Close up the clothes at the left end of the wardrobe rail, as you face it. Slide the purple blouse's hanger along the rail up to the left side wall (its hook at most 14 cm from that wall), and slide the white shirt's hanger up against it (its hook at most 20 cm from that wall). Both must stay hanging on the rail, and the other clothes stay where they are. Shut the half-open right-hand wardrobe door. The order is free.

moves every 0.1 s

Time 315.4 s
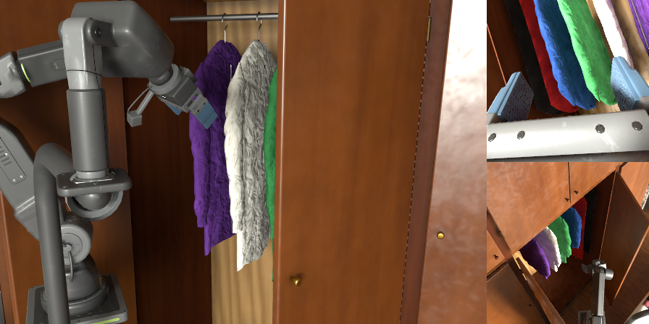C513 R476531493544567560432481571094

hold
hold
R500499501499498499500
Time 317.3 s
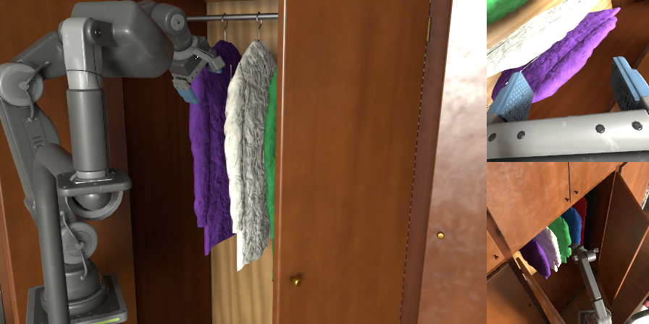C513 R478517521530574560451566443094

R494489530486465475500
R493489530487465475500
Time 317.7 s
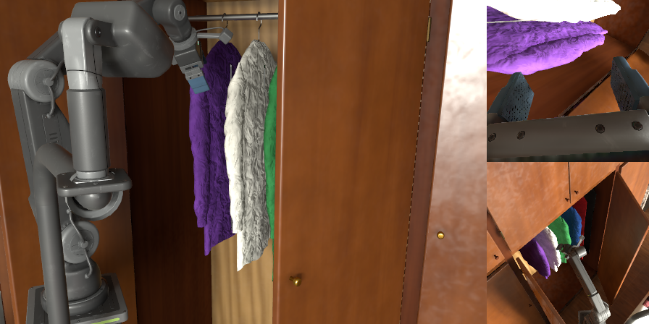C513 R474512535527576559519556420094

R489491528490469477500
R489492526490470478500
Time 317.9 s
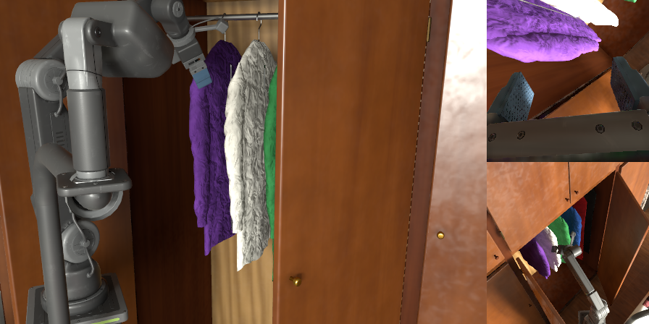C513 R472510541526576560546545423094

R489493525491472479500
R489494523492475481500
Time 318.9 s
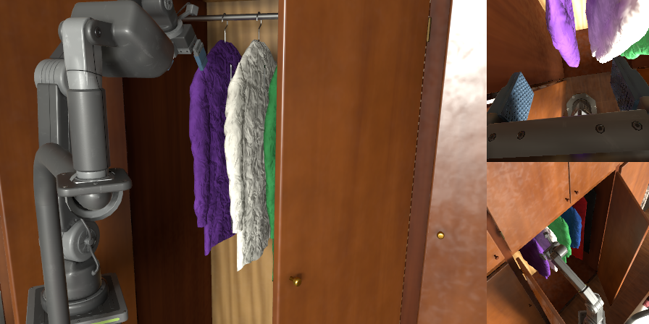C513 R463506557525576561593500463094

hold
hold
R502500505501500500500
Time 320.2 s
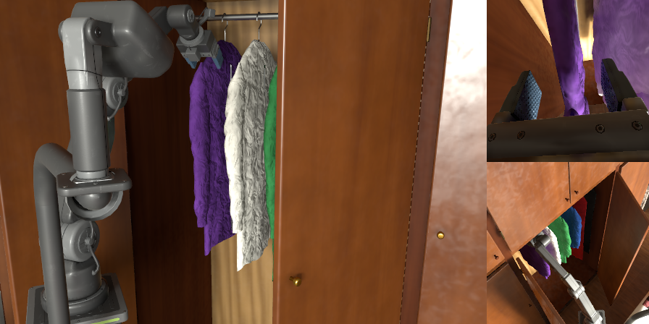C513 R476505592529563572593500463073

R507499516502500499460
R503500508502500499460
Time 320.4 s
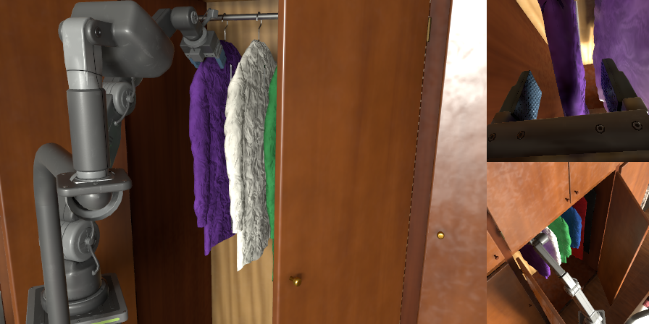C513 R477505596529562573593500463073

R501500503501500500460
R500499501
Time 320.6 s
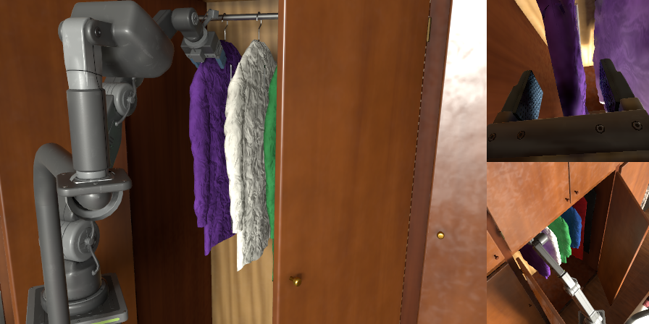C513 R478505597529561574593500463065

R501500500500500500460
R500500500500500500460
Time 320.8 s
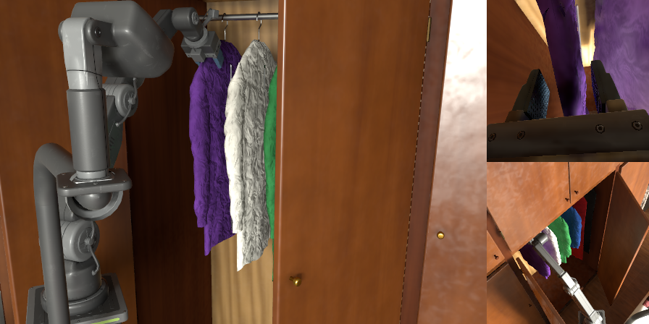C513 R478505597529561574593500463047

R500500500500500500460
R500500500500500500490
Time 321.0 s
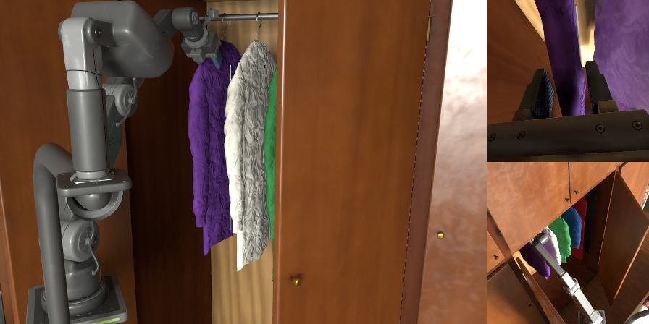C513 R478505597529561574593500463041

R500500500500500500490
R500500500500500500490
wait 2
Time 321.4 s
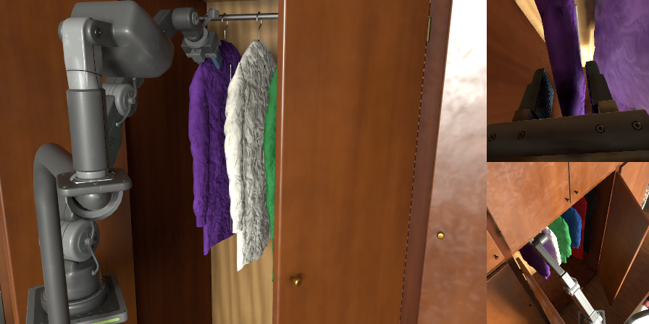C513 R478505597529561574593500463041

R496500502500499500500
R492500503500498500500
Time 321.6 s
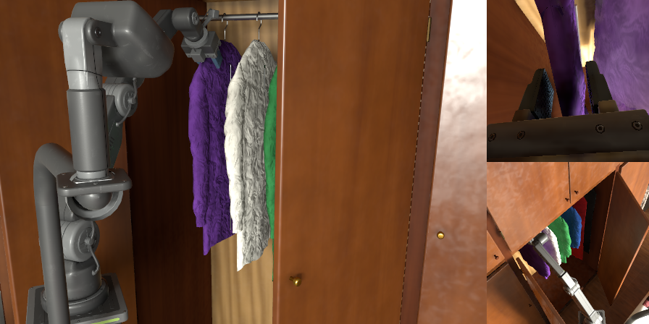C513 R477505597529561574593501463041

R484500507500496499500
R478500509499494499500
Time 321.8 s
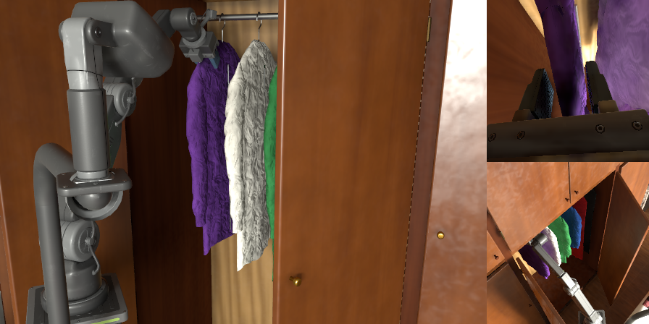C513 R475505598528561574593501464041

R471500513500491499500
R468500513500491500500
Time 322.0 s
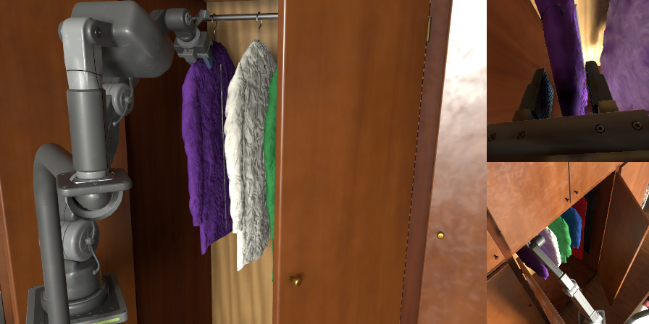C513 R469505600524561576595500470041

R470500513500492500500
R475499510499494499500
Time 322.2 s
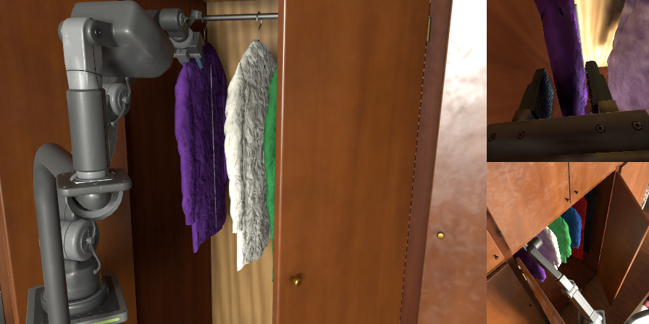C513 R462505603519561577597501476041

R483500508500495499500
R489500505500497500500
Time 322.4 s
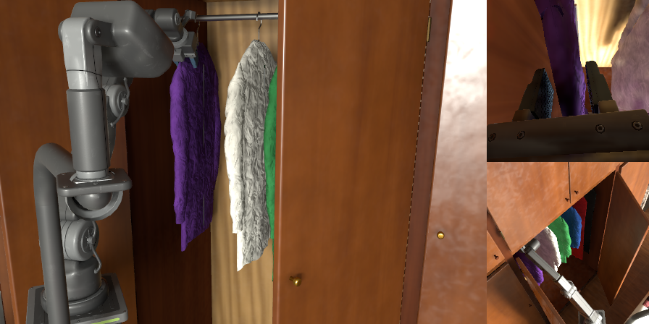C513 R458505605516561578598500479041

hold
hold
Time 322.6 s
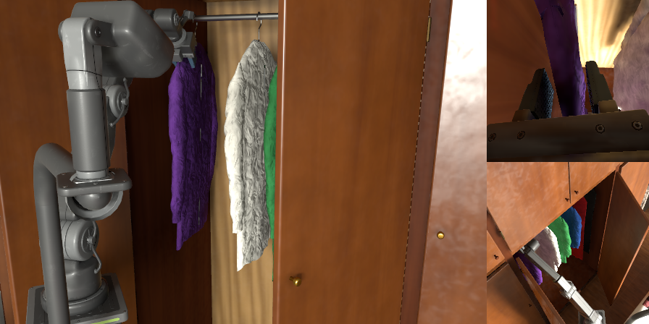C513 R457505605516561578598501480041

hold
R500500500500500499525
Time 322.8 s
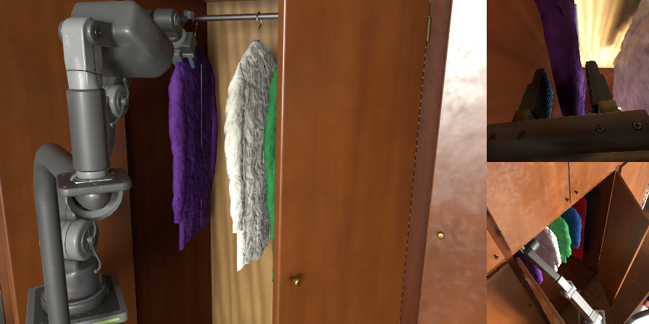C513 R457505605516561578598500480041

hold
hold
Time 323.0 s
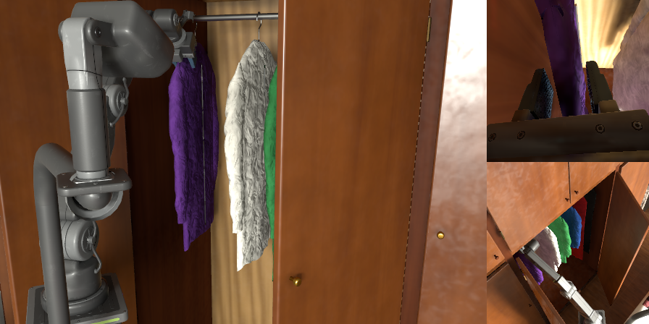C513 R457505605516560578598500480046

R500500500
hold
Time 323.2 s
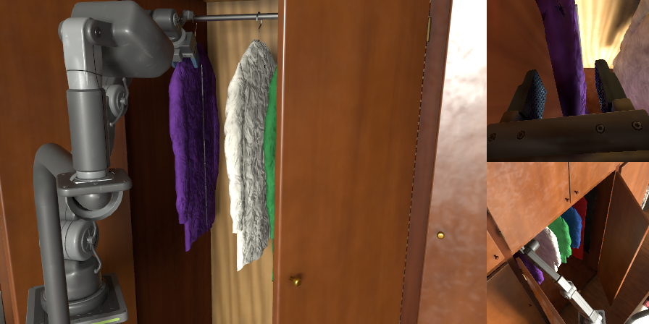C513 R457505605516561578598500480064

hold
R500500497499500500528
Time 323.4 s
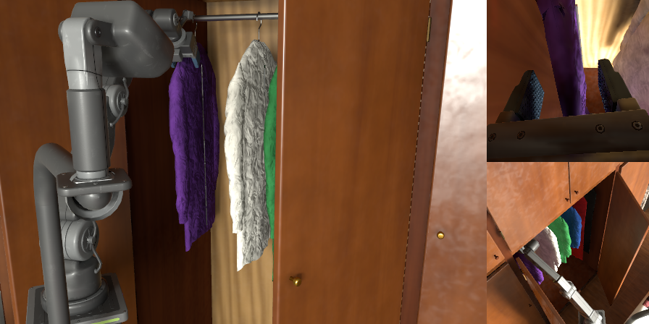C513 R457505605516561578598500480066

R499499492
R497499482499500501500
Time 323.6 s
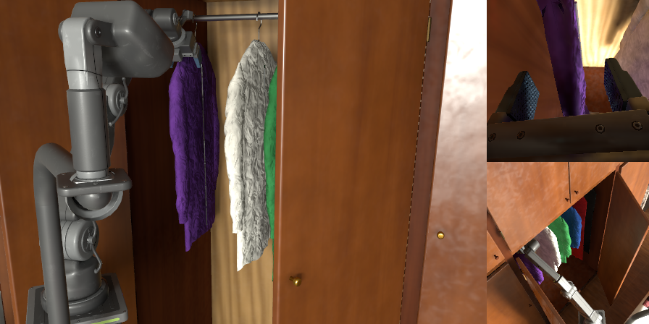C513 R457505604516561577598500480084

R494499471498500501500
R491498461496500501500
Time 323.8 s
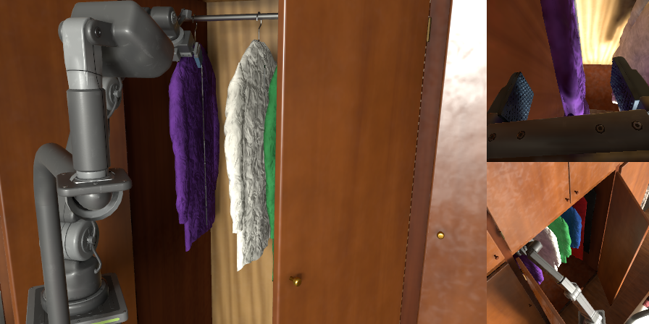C513 R456505598516562577598500480094

R488498455495500501500
R493499452495500501500
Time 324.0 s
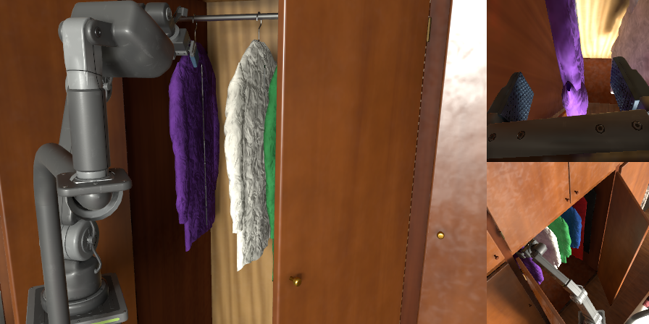C513 R454504591515564575598500480094

R505500452494501501500
R517501454494503501500
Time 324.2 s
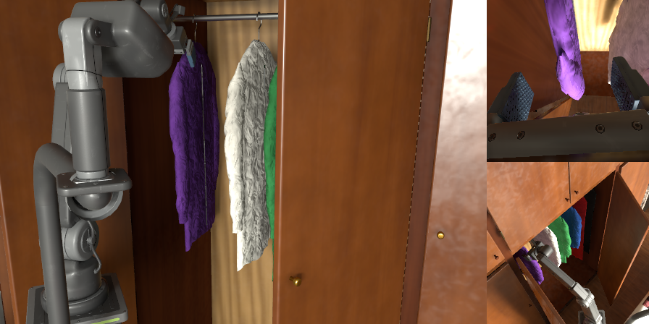C513 R454504578515568572598500479094

R524501456495504501500
R531501462497505501500
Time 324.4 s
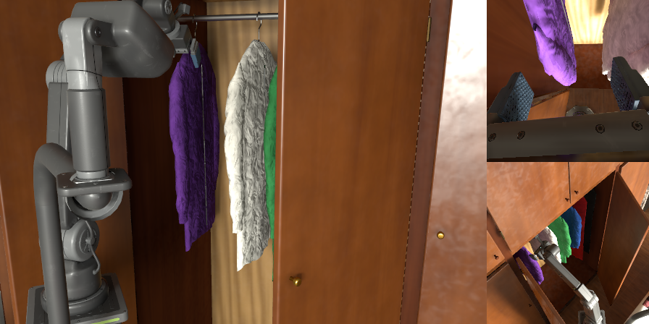C513 R459504569517571569597500477094

R539501471498506501500
R545502477498506501500
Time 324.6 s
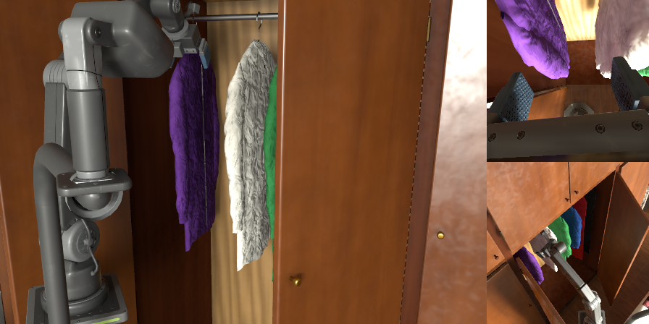C513 R467505562519572567596500473094

R548502481498506500500
R546502484499506500500
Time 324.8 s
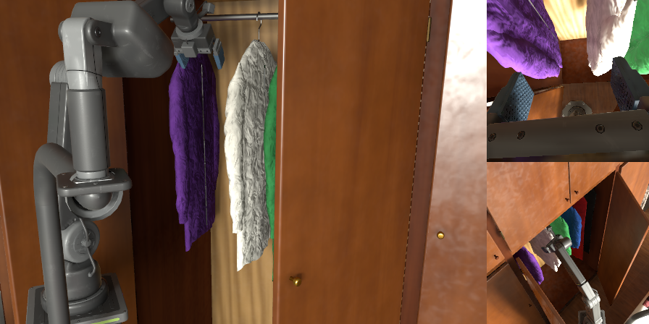C513 R477505558521572566595500469094

R542501487500505499500
R533501491501504499500
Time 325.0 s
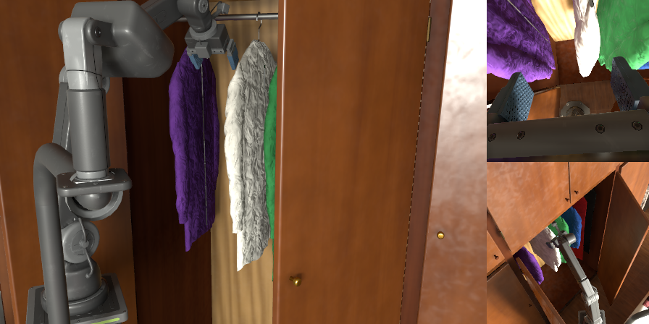C513 R484505555523573565594500466094

R523501495
R513500497
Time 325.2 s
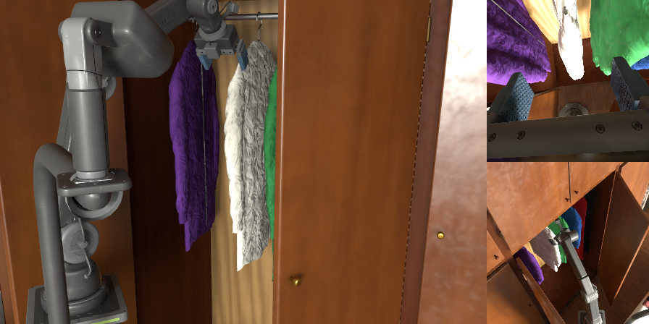C513 R491506553525572565593500463094

hold
hold
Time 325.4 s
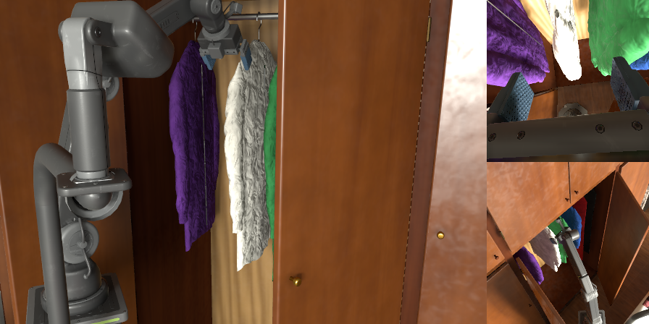C513 R493505553526572565593500463094

hold
hold
R500500504501501500500
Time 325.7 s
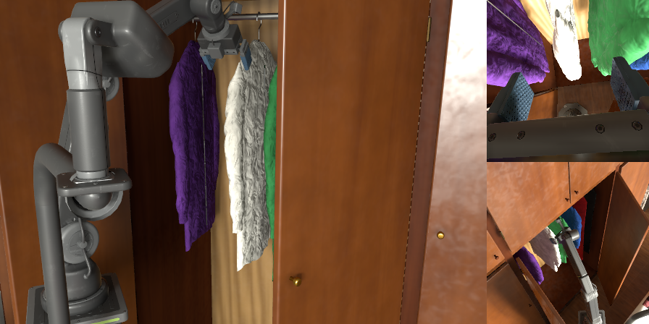C513 R493505553526572565593500463094

R501499509503501499500
R504499517505501498500
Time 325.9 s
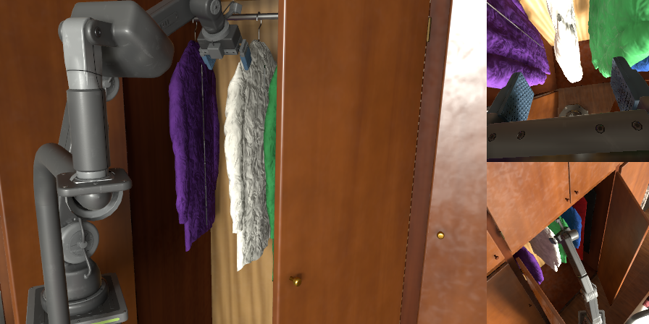C513 R493505555527570566593500462094

R506499524507502497479
R508499531508502496500
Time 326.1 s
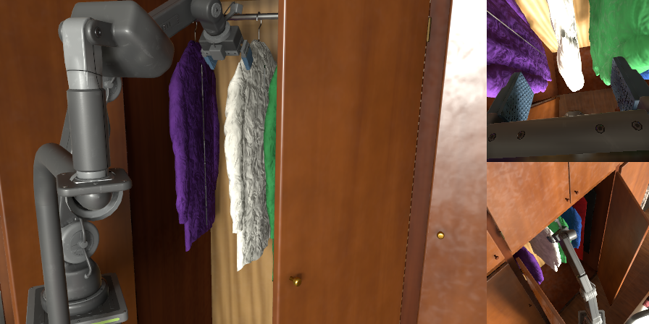C513 R494505558528568568592500462094

R510499536509502496500
R513499538508502497500
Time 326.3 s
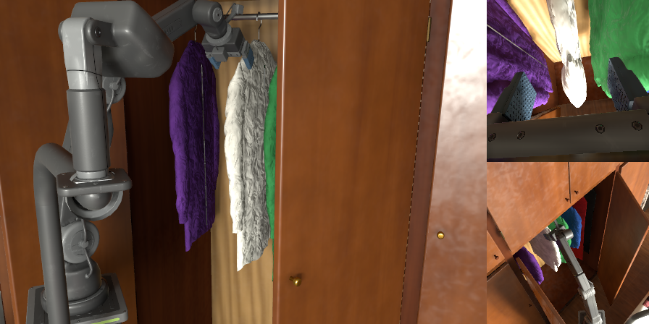C513 R496505567532561572592500460083

R513499537506502497500
R513500534505501498500
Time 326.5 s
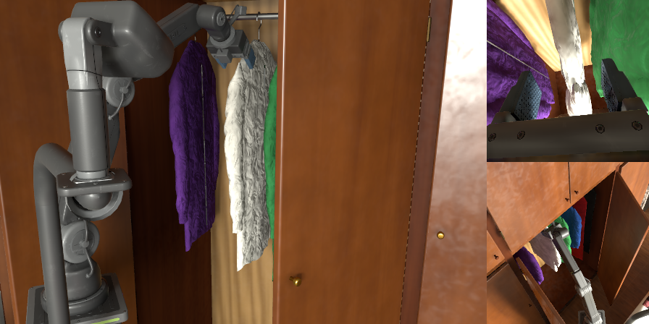C513 R498505573533558574591500459073

R512500531504500499500
R511500523502500499500
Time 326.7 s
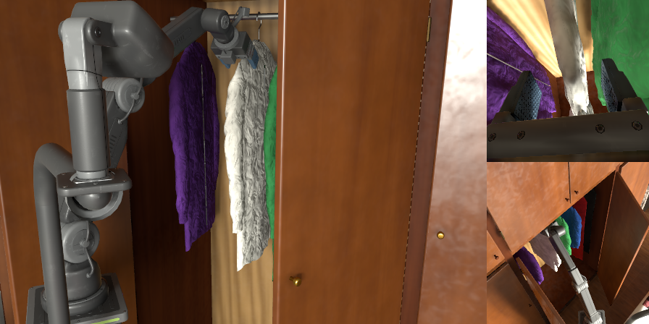C513 R502505582535555576591500458073

R507500515501501499460
R503499508501501499460
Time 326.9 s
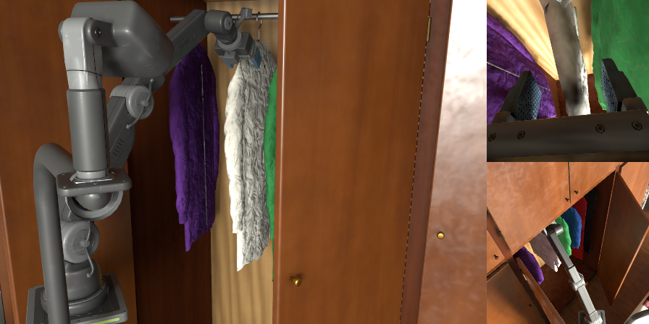C513 R503505586535554576591500458073

R501499503500500500460
R501500501
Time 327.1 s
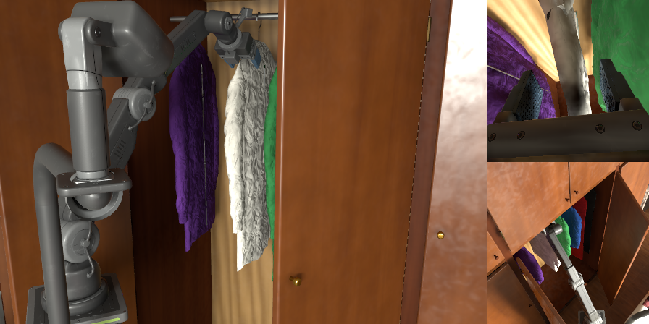C513 R504504587536554576591500458065

R501501500500500500460
R500500500500500500460
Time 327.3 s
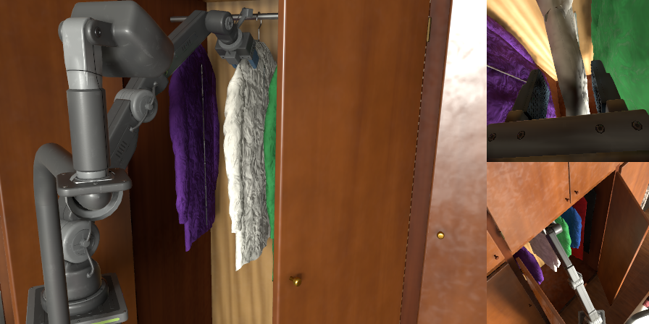C513 R504505587536554576591500458047

R499499500500500500460
R500499500500500500490
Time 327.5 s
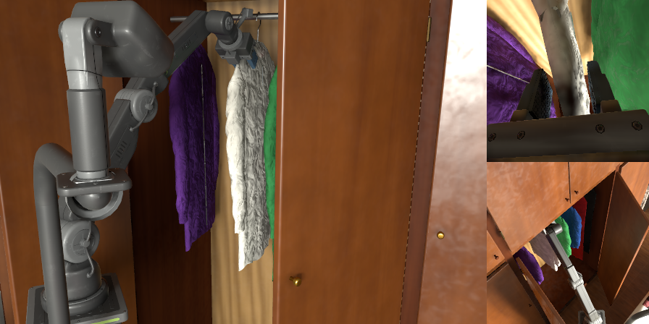C513 R504505587535554576591500458043

R500499499501500500490
R500500500501500500490
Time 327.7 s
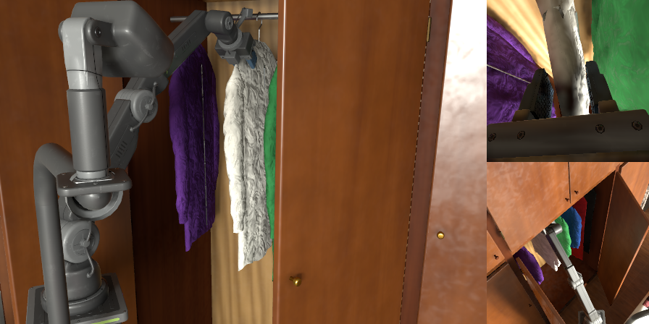C513 R504505587535554576591500458041

R500499499500500500490
R500499500500500500490
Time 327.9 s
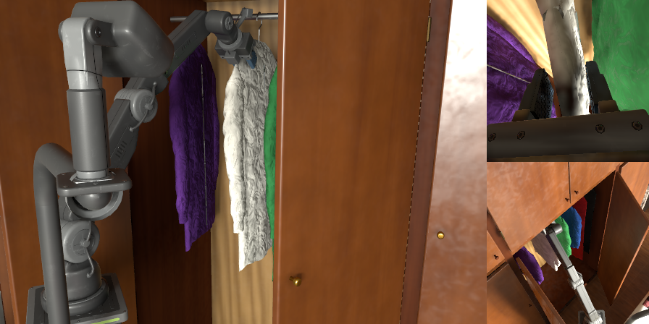C513 R504505587535554576591500458041

R501500500
R501500500501500499500
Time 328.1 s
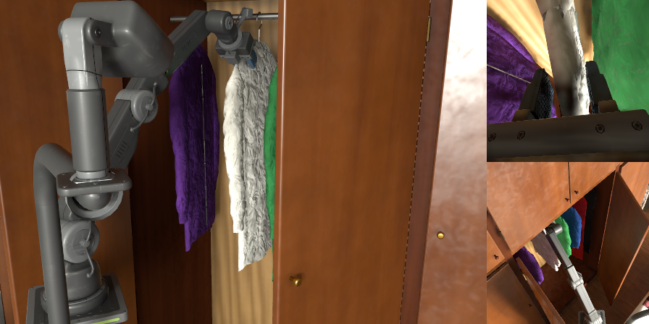C513 R504505587535554576591500458041

hold
hold
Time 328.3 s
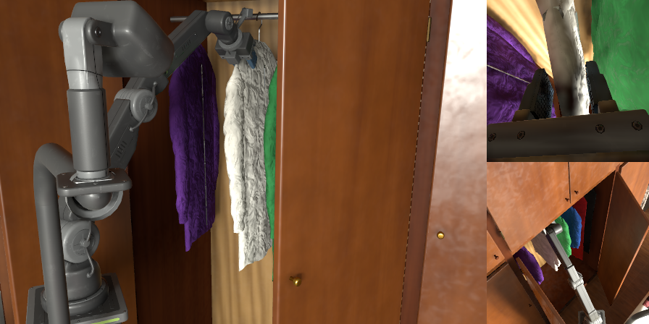C513 R504505587535554576591500458041

hold
R496499501
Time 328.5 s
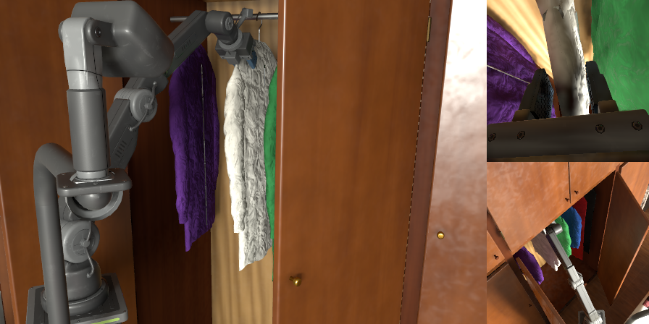C513 R504505587535554576591500458041

R490499503500499500500
R481500507500497500500
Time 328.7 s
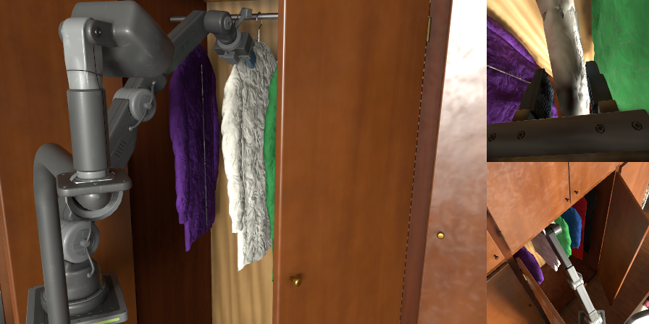C513 R503505587536554576590501457041

R473500511499495498500
R466500514499494498500
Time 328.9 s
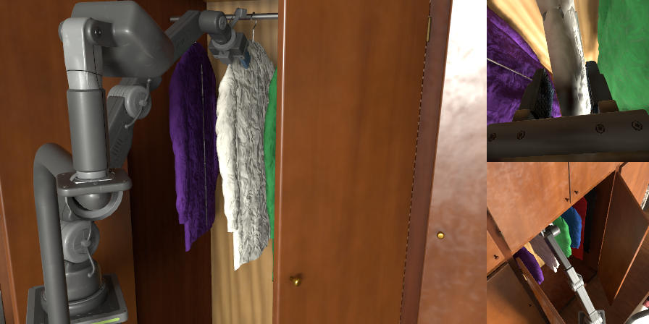C513 R497505589534554577591501459041

R461500515499494499500
R460500516499495501500
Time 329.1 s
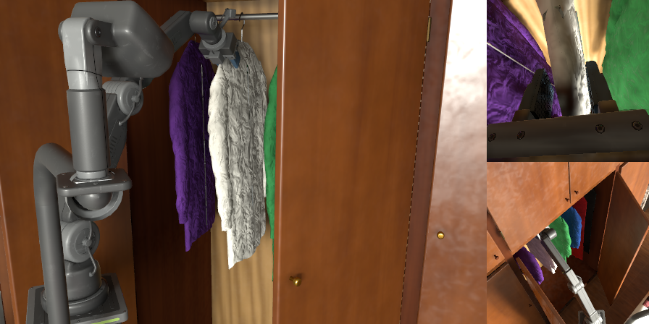C513 R489505592531554578593500463041

R461500516499495501500
R466501514498495500500
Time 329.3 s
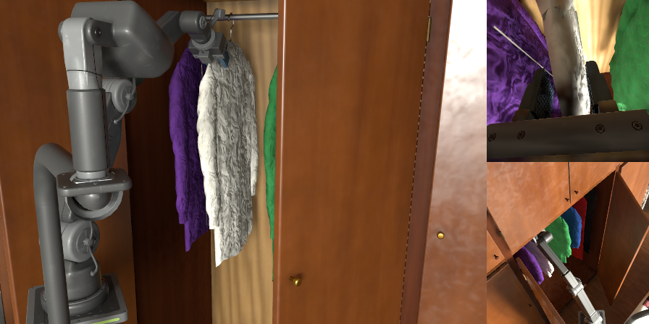C513 R483504595529555578594501465041

R470501512498496499500
R473502511498496500500
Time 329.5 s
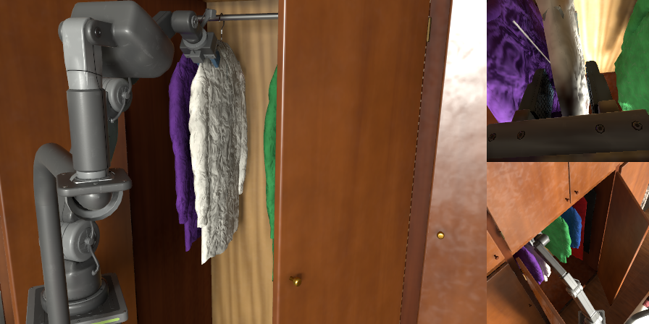C513 R475504598526555579595500468041

R475502511
R482502508498497500500
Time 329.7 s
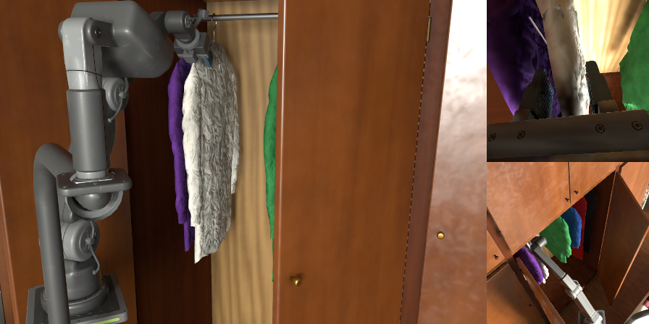C513 R469504600525555580595501470041

R488502506
R494502503
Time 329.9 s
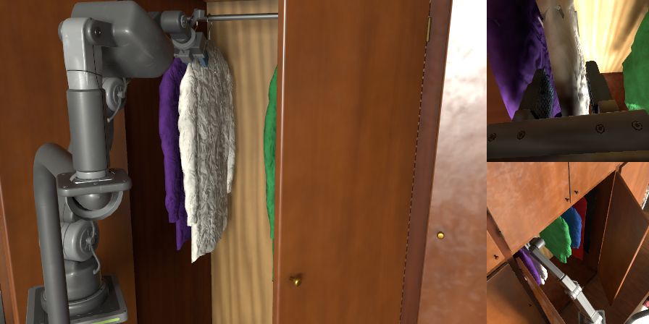C513 R467504601524556580596501471041

hold
hold
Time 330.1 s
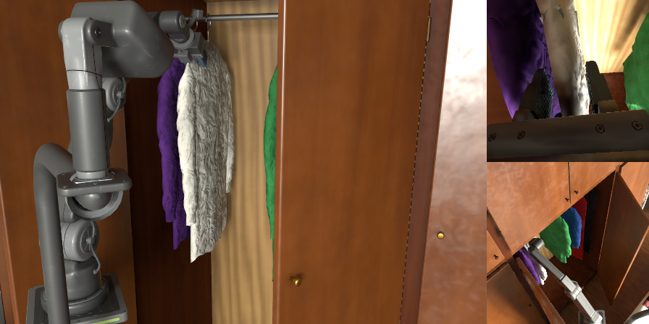C513 R466504602524556580596501471041

hold
R501502501498499500515
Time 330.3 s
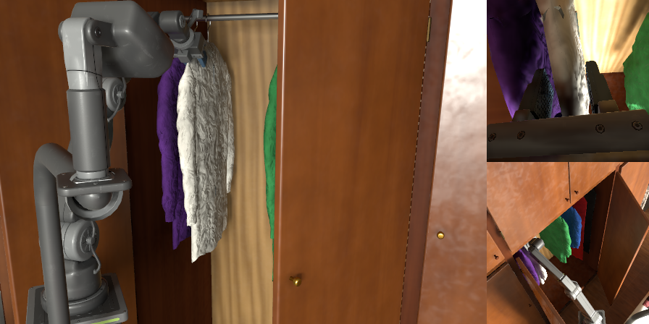C513 R466504602524556580596501471041

hold
hold
